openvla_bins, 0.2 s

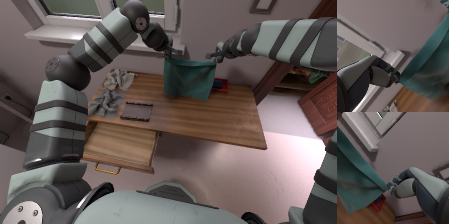R 210 -223 565, 2 36 93, 7 -93 36, 0, tips 9 41 101, 16 44 105, 2 48 105, -11 42 102. L 1 -254 584, 6 36 93, -26 91 -33, 0, tips 11 -34 103, 17 -42 105, 3 -42 105, -10 -38 103. Base. Head 10 55. Camera 1411, 0 -57 -82

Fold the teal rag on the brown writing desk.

128 128 128 128 128 128 0 128 128 128 128 128 128 128 128 128 128 128 128 128 128 128 128 128 128 0 128 128 128 128 128 128 128 128 128 128 128 128 128 128 128 128 128
